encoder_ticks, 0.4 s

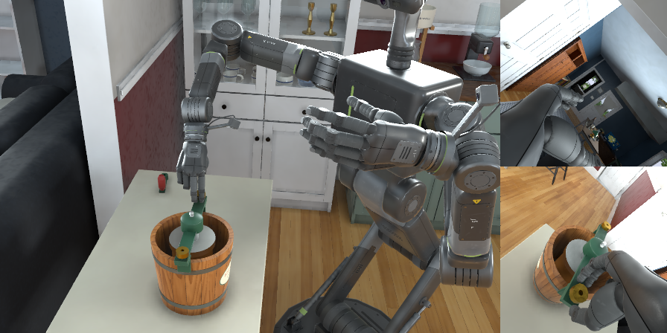R joints 109 53 -125 104 105 -32 -14, 472 -191 243, 0 -1 -100, 58 82 -1, 37, tips 15 21 124, 23 72 125, 7 73 125, -10 40 66, -21 40 59. L joints 52 38 13 101 84 -64 72, 504 302 679, 25 -96 16, -96 -27 -11, 96, tips 15 12 123, 21 -106 124, 4 -106 125, -13 -107 122, -28 -104 102. Torso joints 337. Base. Camera 990 786 964, -49 -71 -50, -83 55 4
3287,2652,624,3236,3239,1689,1888,37,15,21,124,23,72,125,7,73,125,-10,40,66,-21,40,59,2638,2479,2192,3193,3004,1322,2870,96,15,12,123,21,-106,124,4,-106,125,-13,-107,122,-28,-104,102,337,0,0,2048

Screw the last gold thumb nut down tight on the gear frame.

3066,2609,923,3033,3452,1343,1290,36,15,21,124,23,72,125,6,73,125,-10,40,66,-21,40,59,2636,2477,2195,3193,3003,1321,2868,96,15,12,123,21,-106,124,4,-106,125,-13,-107,122,-28,-104,102,338,0,0,2048
